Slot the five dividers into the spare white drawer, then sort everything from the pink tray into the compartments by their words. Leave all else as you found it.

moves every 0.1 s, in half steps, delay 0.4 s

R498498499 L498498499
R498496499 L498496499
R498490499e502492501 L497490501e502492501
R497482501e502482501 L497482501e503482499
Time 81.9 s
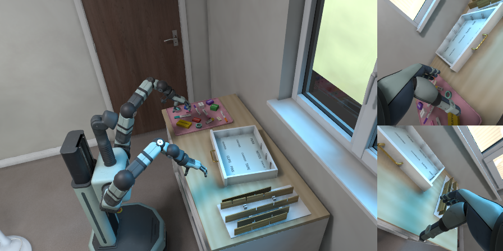C537 R487776512500600500600500504080t513490603i518589604m503590605r489590602e412734468 L468758630500600500400500494081t513510603i518411604m503411605r489410602e398726592

R497472501e503472499 L498472499e503472499
R498464499e503466499 L498466499e503466499
R498458499e502460501 L497458501e502460501
R498450499e500456504 L497450501e501458505
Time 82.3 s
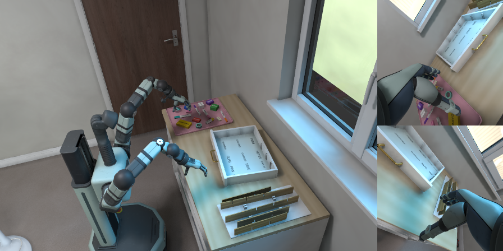C537 R487774512500600500600500504080t513490603i518589604m503590605r489590602e412732468 L468756631500600500400500494081t513510603i518411604m503411605r489410602e397724592

R497446501e499456506 L498446499e499458509
R497454501e502460504 L498452499e500460504
R498460499e502462501 L498458499e502460501
R498460499e502460501 L498460499e503460499
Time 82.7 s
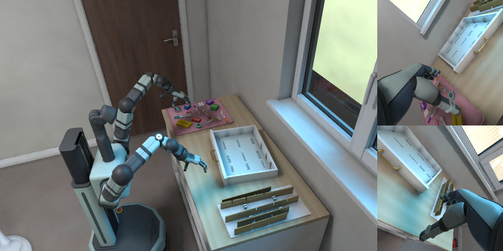C537 R488765512500600500600500504080t513490603i518589604m503590605r489590602e412723469 L468746631500600500400500494081t513510603i518411604m503411605r489410602e397715592

R498458499e502460501 L498458499e503460499
R497456501e502460501 L497456501e502460501
R498460499e503460499 L497460501e503460499
R498458499e502460501 L498460499e503460499
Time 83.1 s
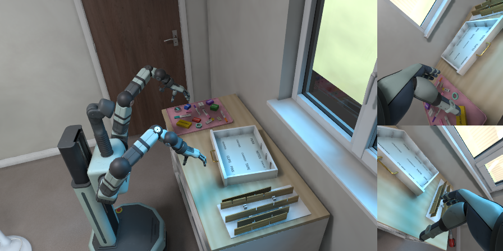C537 R487755512500600500600500504080t513490603i518589604m503590605r489590602e412714469 L468737630500600500400500494081t513510603i518411604m503411605r489410602e397706593

R498456499e501460503 L498456499e501460503
R497458501e502460501 L497458498e502460501
R497458501e502460501 L496458500e502460501
R498460499e503462499 L498458499e502460501
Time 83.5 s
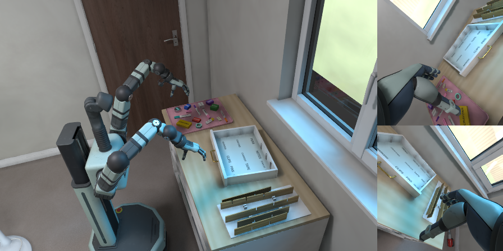C537 R488746512500600500600500504080t513490603i518589604m503590605r489590602e412705469 L468727631500600500400500494081t513510603i518411604m503411605r489410602e397697593

R498458499e502460501 L498458499e503460502
R498460499e503460499 L498460499e503460499
R497460501e503460499 L497460501e503460499
R497460501e503460499 L497458501e503460499
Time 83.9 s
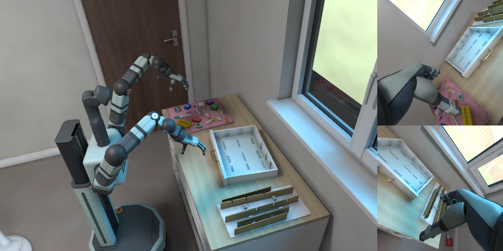C537 R488737512500600500600500504080t513490603i518589604m503590605r489590602e412696469 L468718630500600500400500494081t513510603i518411604m503411605r489410602e397688593

R498456499e502458501 L498456499e503460502
R498454499e502460501 L498456499e502460501
R498456499e502460501 L497458498e502460501
R497460501e502460501 L496460500e503460499
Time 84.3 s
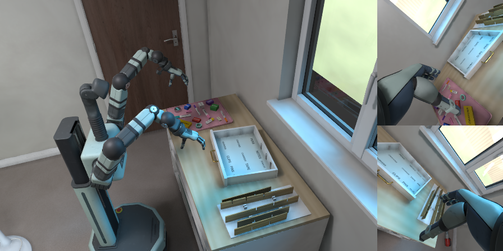C537 R488728512500600500600500504080t513490603i518589604m503590605r489590602e412686469 L468709631500600500400500494081t513510603i518411604m503411605r489410602e397679593

R496460500e502460501 L497458501e502460501
R497458498e502460501 L498458499e503460502
R498462499e503462499 L498462499e504462498
R498468499e507464497 L498470499e506462494
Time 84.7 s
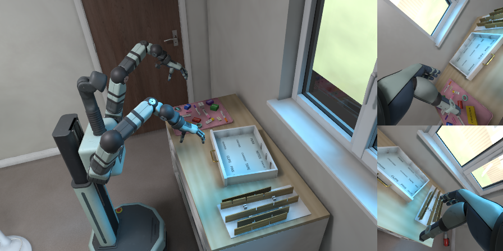C537 R488718512500600500600500504080t513490603i518589604m503590605r489590602e412677469 L468700630500600500400500494081t513510603i518411604m503411605r489410602e397670593

R498478499e507472497 L498478499e506470494
R498488499e503486499 L498486499e504484498
hold
hold
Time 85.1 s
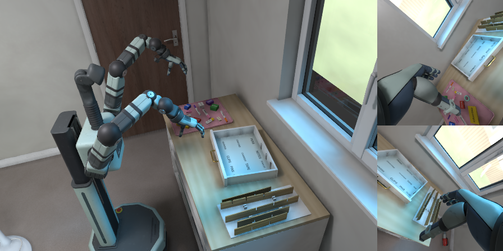C537 R487710512500600500600500504080t513490603i518589604m503590605r489590602e412668469 L468692630500600500400500494081t513510603i518411604m503411605r489410602e397661592

hold
hold
L496498500 B501499502
B503496510
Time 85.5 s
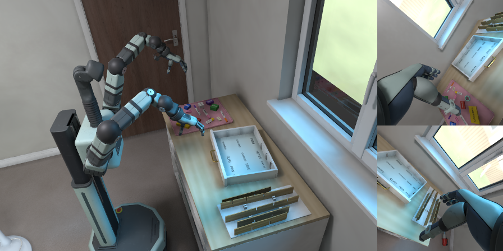C537 R488709512500600500600500504080t513490603i518589604m503590605r489590602e412667468 L468691630500600500400500494081t513510603i518411604m503411605r489410602e397659591

B508490522
B513485535
B517480546
B521476555
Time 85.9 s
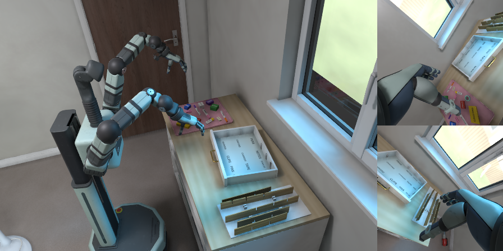C537 R488709513500600500600500505080t513490603i518589604m503590605r489590602e414666468 L467690631500600500400500493081t513510603i518411604m503411605r489410602e397659591

B524473563
B526471570
B528469573
B529469574
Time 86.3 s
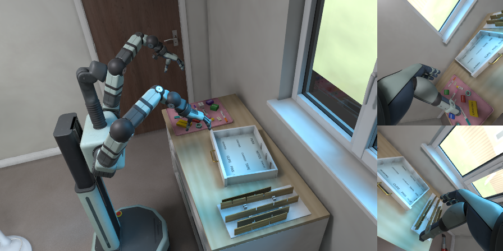C537 R499709523500600500598500519080t513490603i518589604m503590605r489590602e431667469 L463691638500600500402500480081t513510603i518411604m503411605r489410602e398659589

B528469573
B526471570
B524473565
B521476557
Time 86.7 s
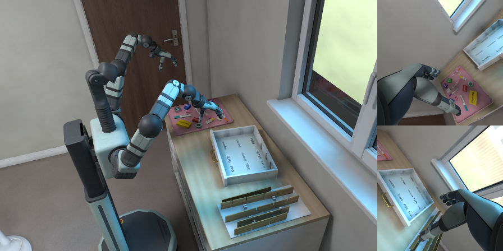C537 R513709542500600500592500540080t513490603i518589604m503590605r489590602e459667475 L452690646500600500409500458081t513510603i518411604m503411605r489410602e400659584

B518480547
B514484536
B509489525
B504495512
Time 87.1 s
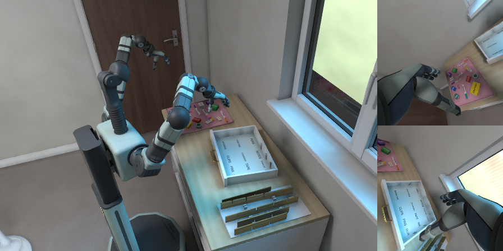C537 R522709562500600500582501558080t513490603i518589604m503590605r489590602e482666485 L442690652500600500419500441081t513510603i518411604m503411605r489410602e403659581

hold
hold
R496498500
hold
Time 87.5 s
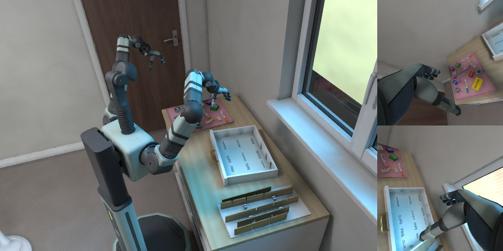C537 R525709571499600500577501564080t513490603i518589604m503590605r489590602e491666491 L438690654500600500424500435081t513510603i518411604m503411605r489410602e404659580

hold
hold
hold
hold
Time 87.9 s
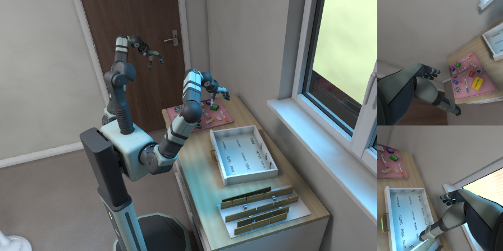C537 R524709571500600500577500564080t513490603i518589604m503590605r489590602e491666491 L437690654500600500424500435081t513510603i518411604m503411605r489410602e404659580

R505508487500496500500t500502501i500498501m500498500r500498500
R517520475500490500500t500506501i500494501m500494500r500494500
R532536458500484500500t500509501i500491501m500491500r500491500
R541548443500478500500t500510500i500490500m500489500r500490500
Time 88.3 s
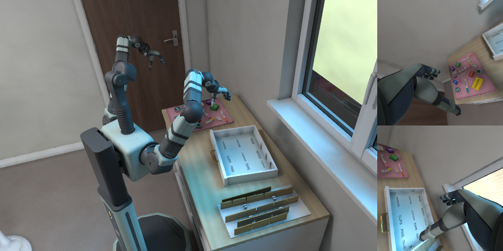C537 R524709571500600500577500564080t513490603i518589604m503590605r489590602e491666491 L437690654500600500424500435081t513510603i518411604m503411605r489410602e404659580

R547556433500474500500t500511500i500490500m500489500r500489500
R551558430500472500500t500511500i500490500m500489500r500489500
R550560432500472500500t500511500i500489500m500489500r500489500
R550560432500474500500t500512500i500489500m500488500r500489500
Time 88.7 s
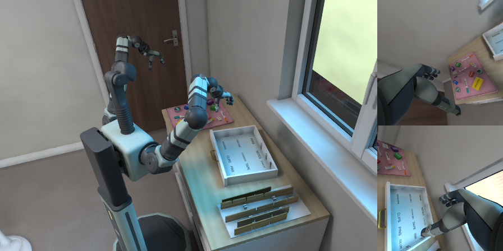C537 R531717563500600499569501573069t513498605i518580605m503581605r490581602e498672480 L437690654500600500424500435081t513510603i518411604m503411605r489410602e404659580

R548560431500474500500t500511500i500489500m500488500r500488500 L497500501
R546560430500472500500t500510500i500489500m500488500r500488500
R545560429501470498500t500510500r500490500e516562454
R540562429501470498500t500508500i500494500m500495500r500495500
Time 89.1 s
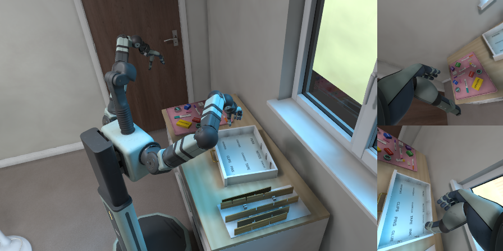C537 R542730548500600499552501585044t513511604i518567605m503568605r490568602e505684464 L437690654500600500424500435081t513510603i518411604m503411605r489410602e404659580

R537562427500472500500t500503500i500496500m500496500r500497500
R533562424498470499500i500499500m500499500
R529564424498470499500t501508498i500494499m500496499
R526564422500470500500t500501500i500499500m500499500
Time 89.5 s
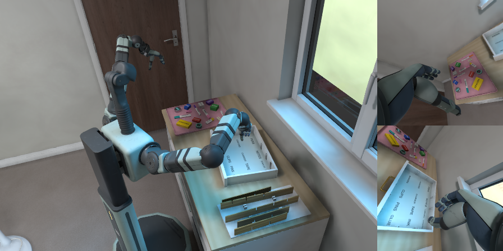C537 R553744532500600500532500595021t513523605i518556605m503556605r490556602e508697453 L437690654500600500424500435081t513510603i518411604m503411605r489410602e404659580

R521564422501470498500t500504499i500497499m500498499
R518564422499470497500t499498501i500502500m500501500
R517564421498470499500
R512564421498470499500
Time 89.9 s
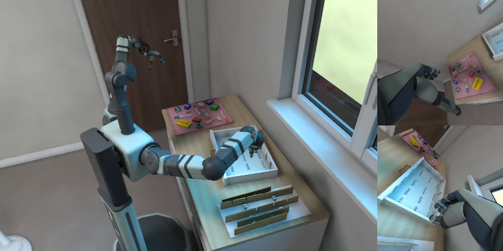C537 R560759515499600500510500600012t513527604i518552605m503553605r490554602e508705448 L437690654500600500424500435081t513510603i518411604m503411605r489410602e404659580

R512564421498468499500t500499500
R512564421498470499500
R510562425501472498500
R508556432501474498500
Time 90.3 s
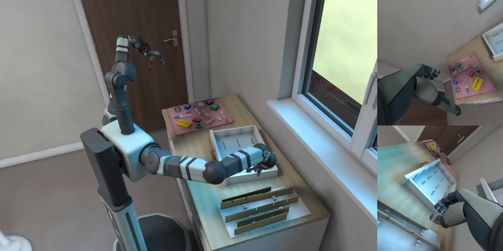C537 R564774497500600500487500599015t512525605i518553605m503553605r490554602e510709448 L437690654500600500424500435081t513510603i518411604m503411605r489410602e404659580

R506544455498482499500
R502534478498492499500
R497516493500496500500
hold
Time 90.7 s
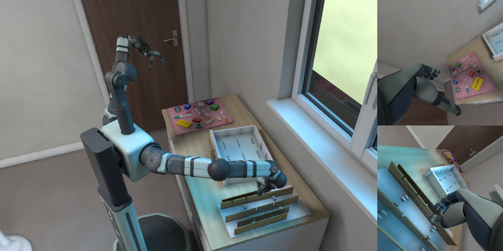C537 R567788481500600501466499594016t512525604i518554605m503554605r490554602e515712455 L437690654500600500424500435081t513510603i518411604m503411605r489410602e404659580

hold
R497498501
hold
hold
